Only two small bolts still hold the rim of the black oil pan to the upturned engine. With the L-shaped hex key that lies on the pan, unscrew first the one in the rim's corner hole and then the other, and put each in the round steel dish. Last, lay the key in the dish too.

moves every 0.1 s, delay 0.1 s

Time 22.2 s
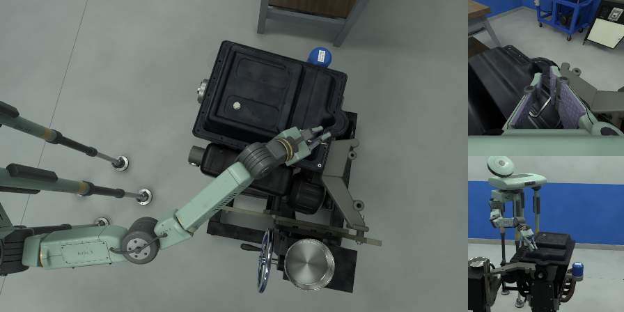C580 R559718304576551540547500412014e438709232

R496500487500494500500
R495500487500494500500
R494500487500494500500
R493500487500494501500
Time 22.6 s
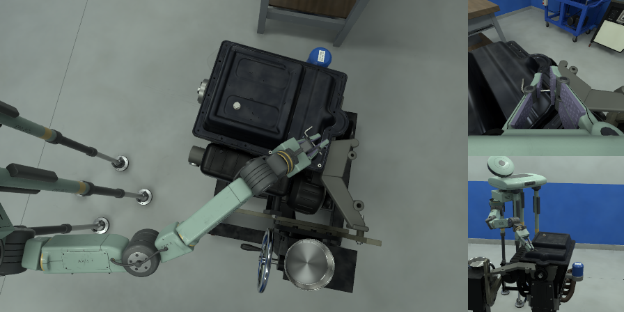C580 R557718299572551547555500416014e438711224

R493500486500494501500
R492501486500494500500
R492502488500494500500
R491501489500494500500
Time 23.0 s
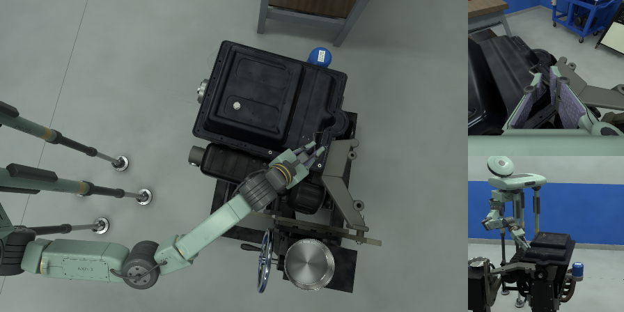C580 R553718293568551553562500421014e438714216

R489500491500494500500
R489499493500494500500
R493500496500496501500
hold
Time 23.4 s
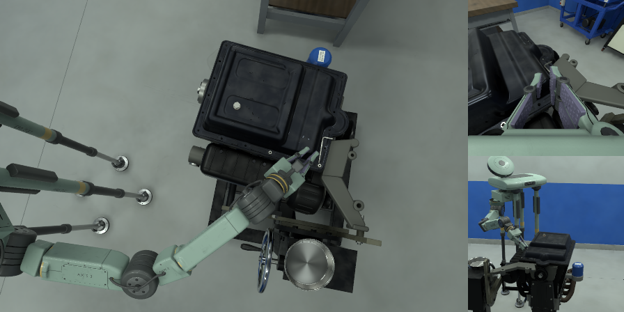C580 R549718290563551558567500426014e437716211

hold
hold
R505500499505503502493
R510501499510506505500
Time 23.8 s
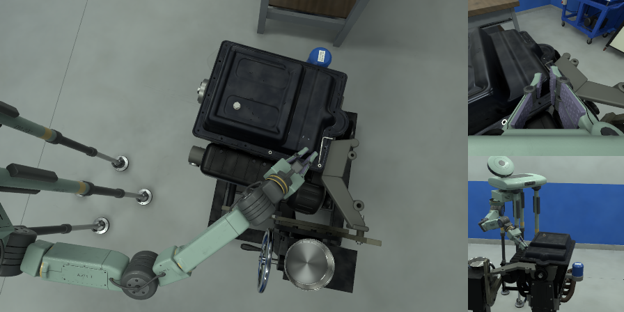C580 R550718290563551558566503425013e437716211

R514502498515509508500
R516501498518511509500
R517504498517511508500
R516507499513509507500
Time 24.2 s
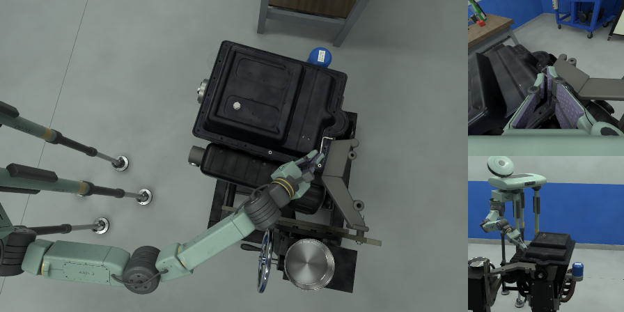C580 R556719289566544560553528420003e437718215

R513510502508505504500
R510511503504503502500
R508511504
R506508503
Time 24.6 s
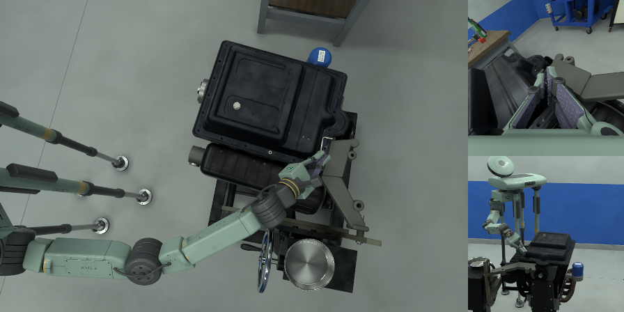C580 R561723290568542560548537420003e438719220

R503504502
hold
R500500499
hold
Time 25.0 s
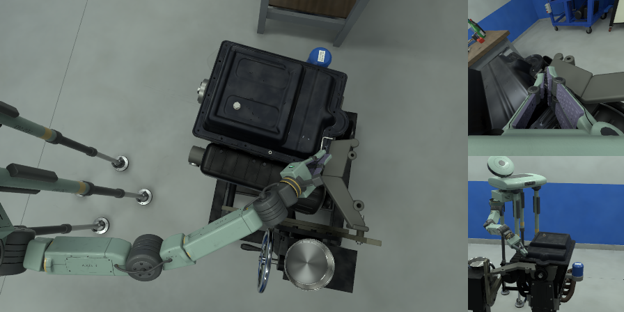C580 R562724290568542560548537420003e438719222

hold
R500501500
R500502500
R500503500
R500504500
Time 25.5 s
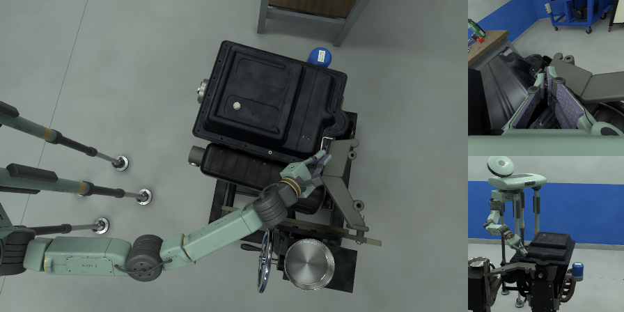C580 R562725290568542560548537420003e438719221

R500504500
R500503499
hold
hold
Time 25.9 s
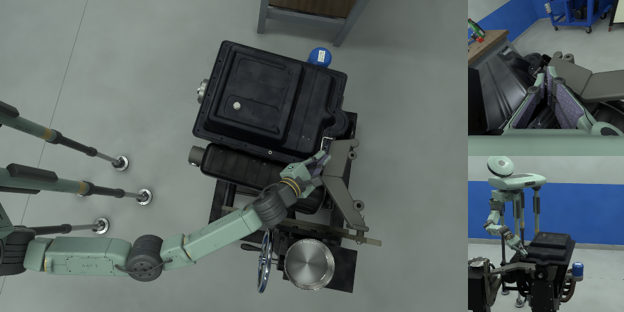C580 R562726290568542560548537420003e438720221

hold
R500501501
R500502501
hold
R500500500
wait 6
R499501500
R498501500
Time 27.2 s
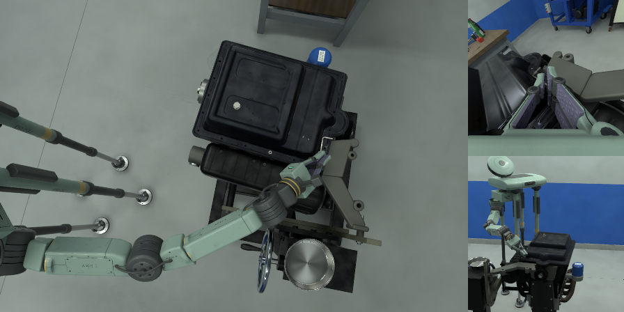C580 R562726290568542560548537420003e438720221

R497501499
R496501497
R497501495
R497501493
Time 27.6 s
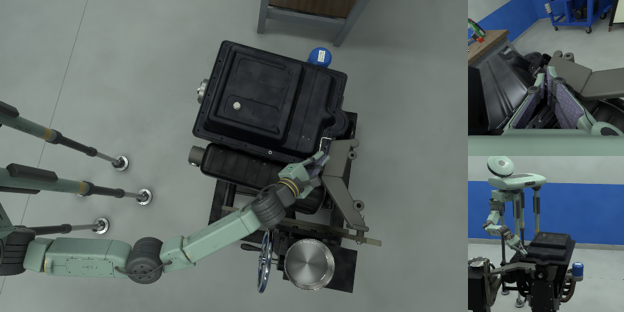C580 R560726290568542560548537420003e437722218

R497501492
R497501491
R498501491
R498499492
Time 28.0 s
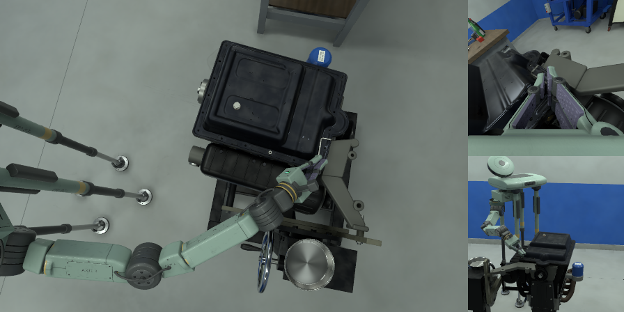C580 R559727286568542560548537420003e437723214

R498499493
hold
R499500499
hold
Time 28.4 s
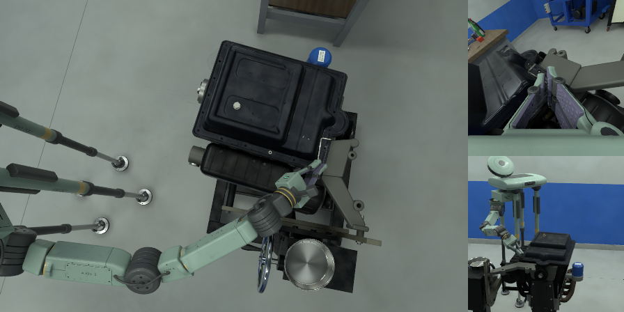C580 R558726284568542560548537420003e436724212

hold
R502498501502502503500
R503496503503504506500
R503495507503504504500
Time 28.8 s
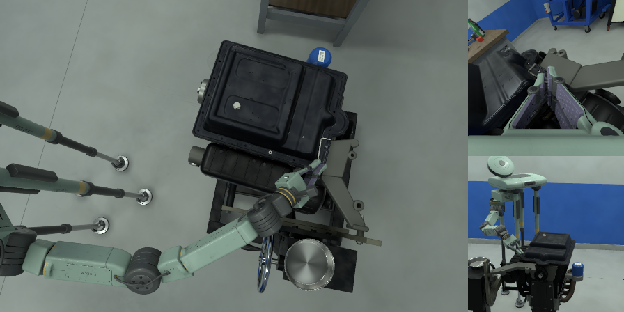C580 R559726284568543560545540420003e437722214

R504498510
R505500512
R504500512
R502502508
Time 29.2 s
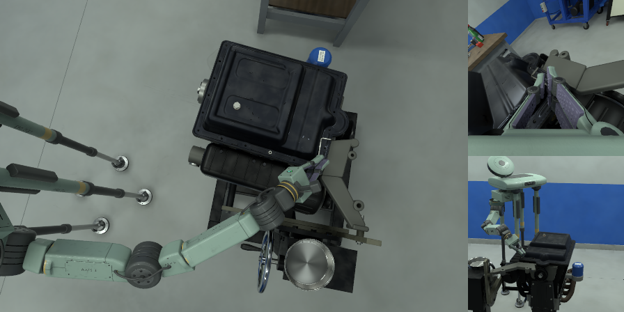C580 R561725288568544559542542420003e438720219

R501503503
R501504500
hold
R499501500
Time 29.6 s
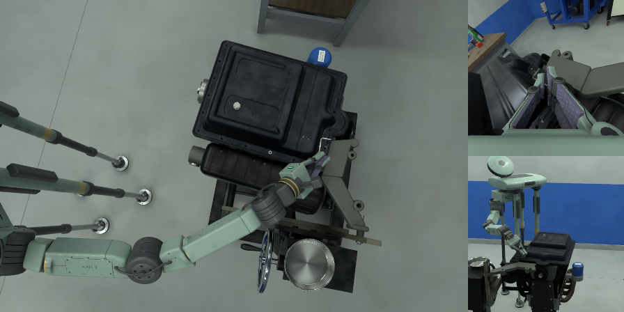C580 R561726290568543559542542420003e438720220

R498501500
R498501500
R498501500
R498501498
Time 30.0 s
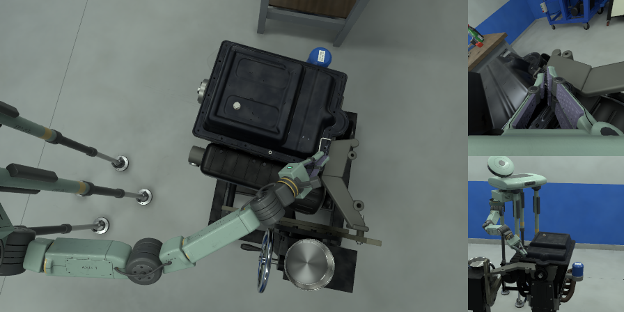C580 R560726290569543559542542420003e438721219

R498501496
R498501493
R498501492
R498501491
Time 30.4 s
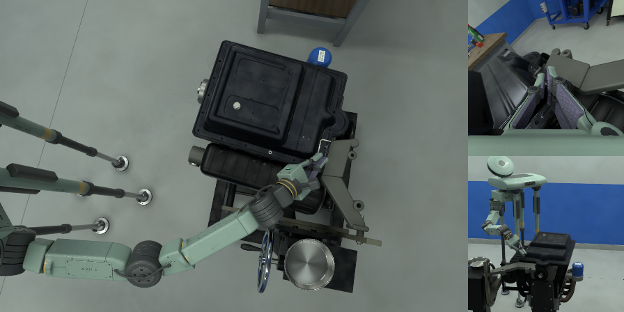C580 R559726288569543559542542420003e437722216

R497501491
R498501492
R498501493
hold
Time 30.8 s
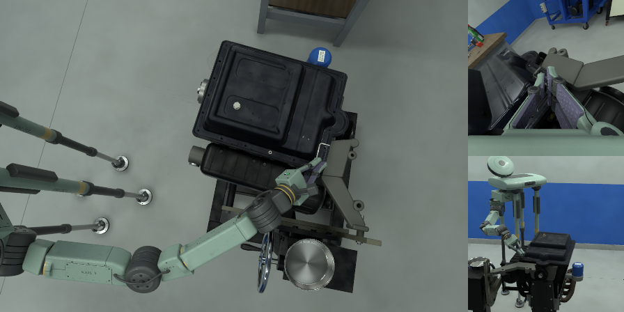C580 R558726285568543559542542420003e436723212

hold
hold
R500500500
R500498500
R500497501
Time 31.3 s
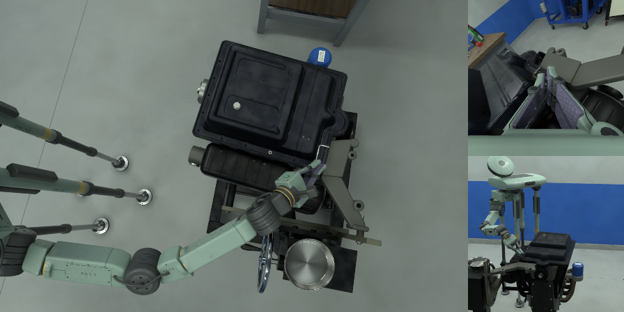C580 R558726284568543559542542420003e436723212

R500496503
R501497507
R503499511
R503502509
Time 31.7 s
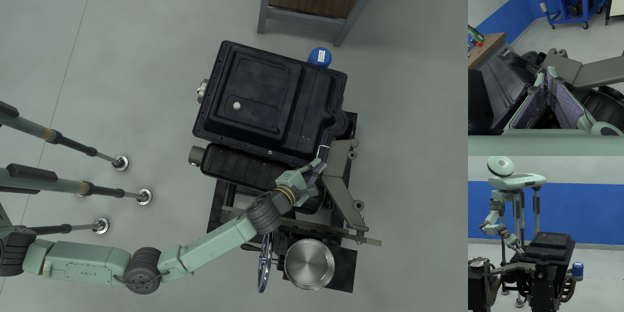C580 R558725286568544559542542420003e437722215

R501503505
R500503501
R500502499
R499501496
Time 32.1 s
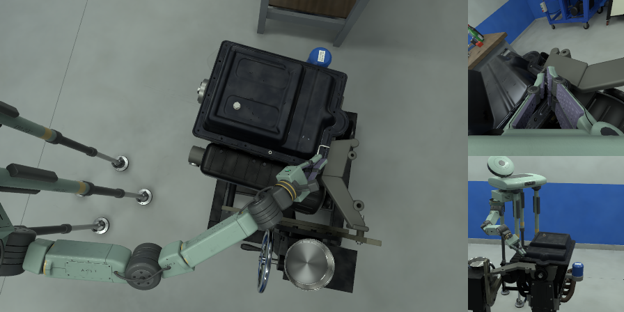C580 R559726288568543559542542420003e437722216

R498501494
R498501492
R498501492
R499501493
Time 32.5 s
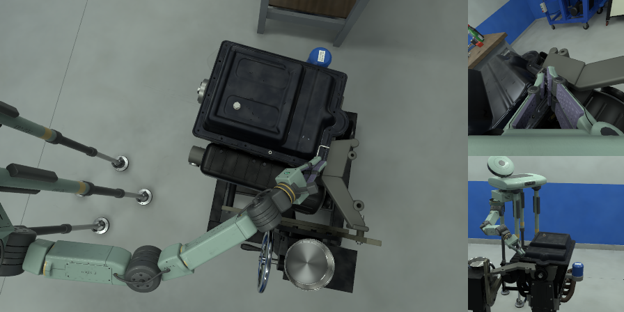C580 R558726285568543559542542420003e436723213

R499501496
R499500499
R500498500
R500497501
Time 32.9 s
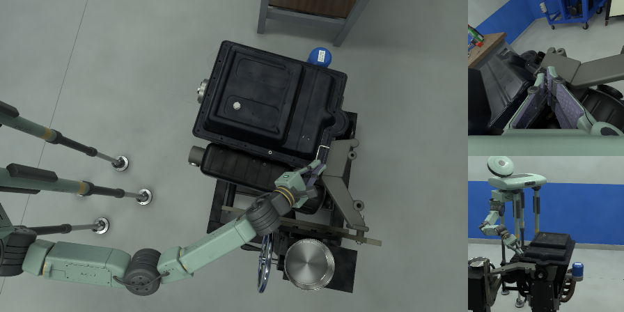C580 R558726284568543559542542420003e436723212

R501496503
R502498508
R503499511
R502502509
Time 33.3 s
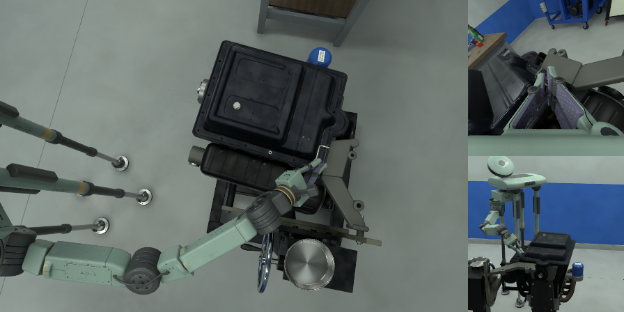C580 R558725286568544559542542420003e437722215

R501503504
R500504501
hold
R499501497
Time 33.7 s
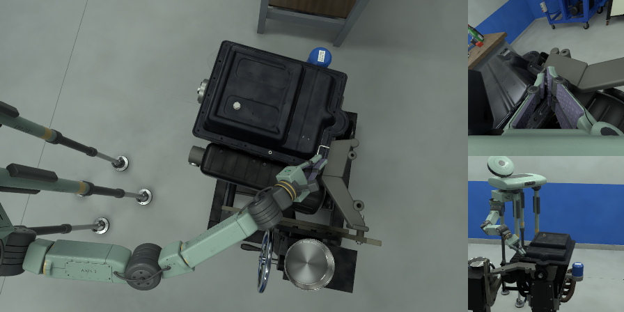C580 R559726288568543559542542420003e437722215

R499501494
R498501492
R498501492
R499501493
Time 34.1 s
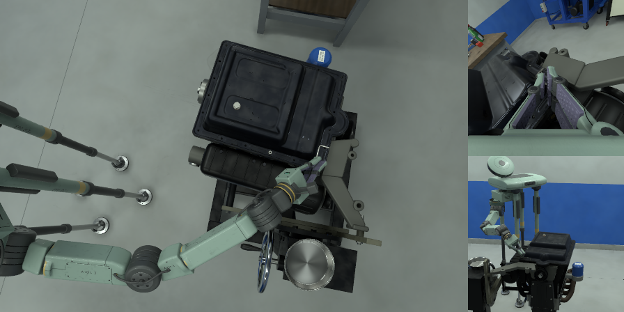C580 R558726285569543559542542420003e436723212

R499501496
R499499498
R499497499
R498492497
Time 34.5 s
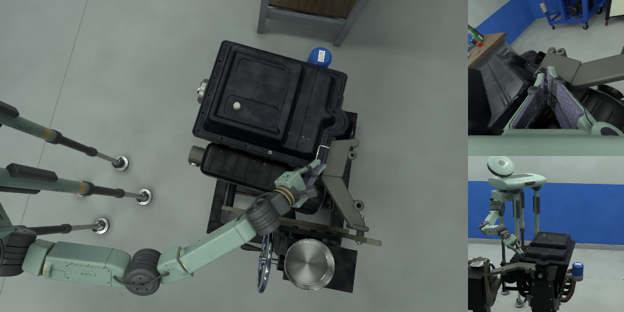C580 R558726284568543559542542420003e436723211

R495488494
R490489488
R486492486
R490496490
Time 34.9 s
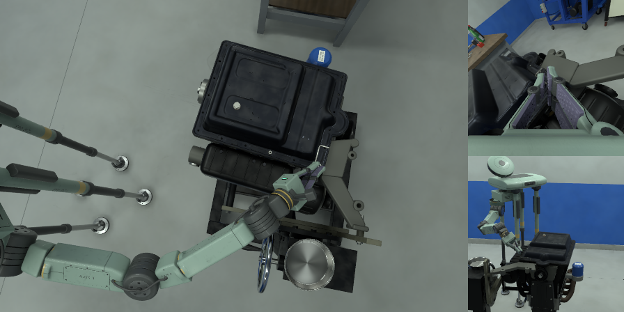C580 R554722280569543558542542420003e435723205

hold
hold
hold
R499502498494498494511
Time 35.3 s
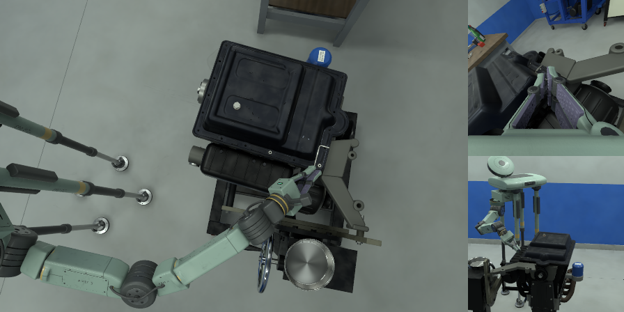C580 R553721279568544559542542420003e434723204

R497504496487496486500e496508490
R496507493481494478500e493514484
R495508492477492474500
R494508492474491471500
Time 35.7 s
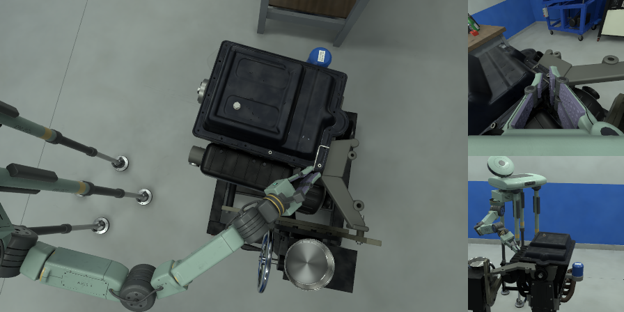C580 R551724276574539554554512417014e431728198

R494508492473491470500
R494509492473492470500
R495509492473492470500
R496509494473491470500
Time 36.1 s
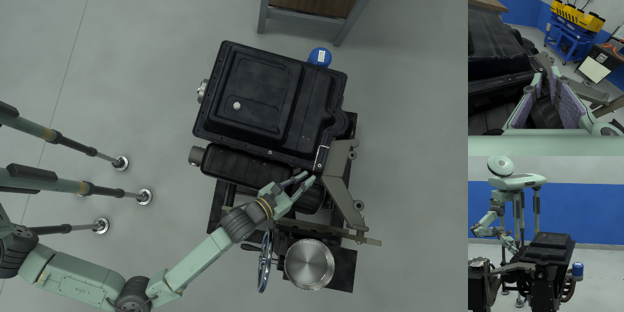C580 R549727273582526550557455431014e427732189

R497508496474491470500
R499509499473491470500
R501509501474491471500
R502508502475491472500
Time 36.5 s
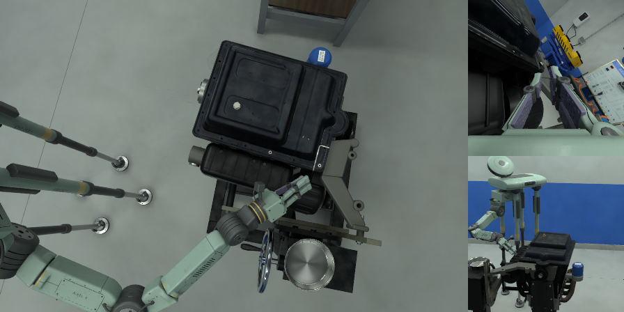C580 R548731272583511554534413465014e424733185

R503508503477492474500
R506506505482495480500
R507504507488497487500
R508502507494498493500
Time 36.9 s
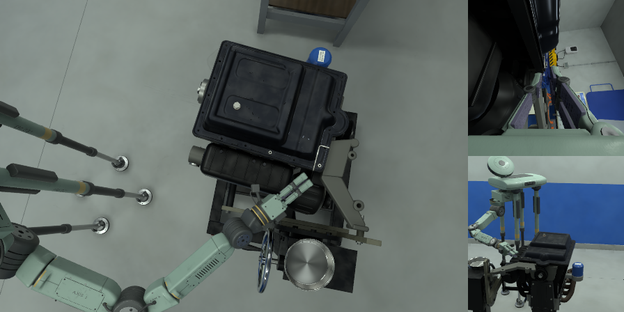C580 R550734274580501560504400497014e426732187

R507500505
R504500504
hold
hold
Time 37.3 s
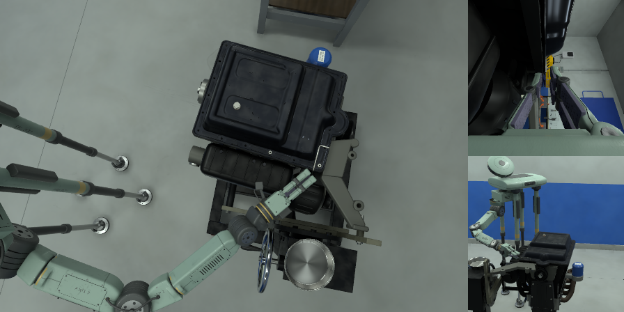C580 R552734276579500561500400500014e427732190

hold
R510501499
R518501500
R515501502
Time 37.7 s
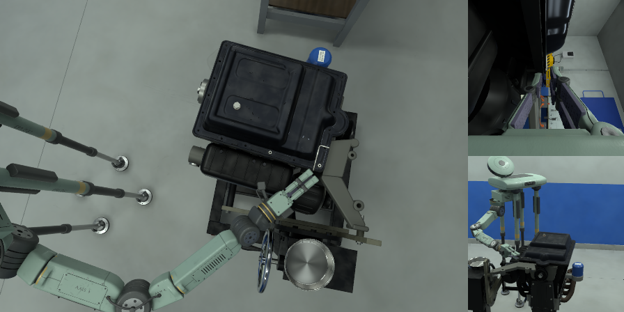C580 R556734275579500561500400500014e429729193

R506502504
R502502503
R501503502
hold
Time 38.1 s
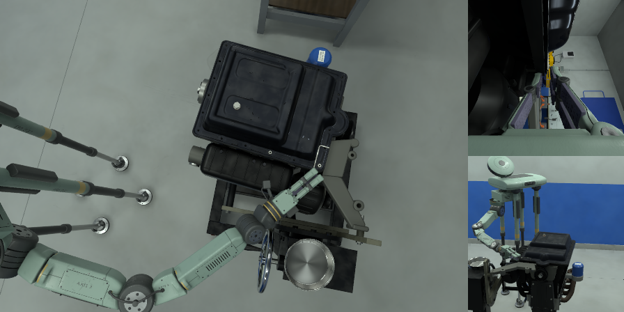C580 R558735276579500561500400500014e430729195

R500502500e501498500
R500501499e501495499
R500501497
R499501495
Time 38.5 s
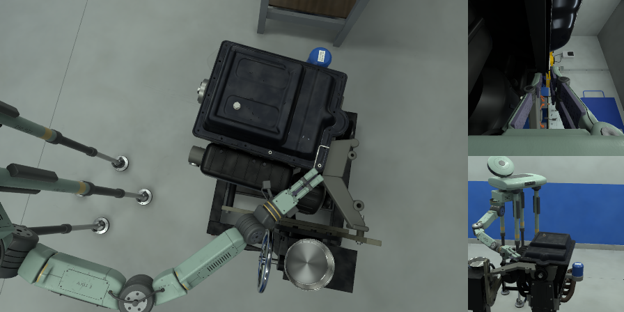C580 R558735276579500561500400500014e430728195

R499500494
R499500493
R499500494
R499499496
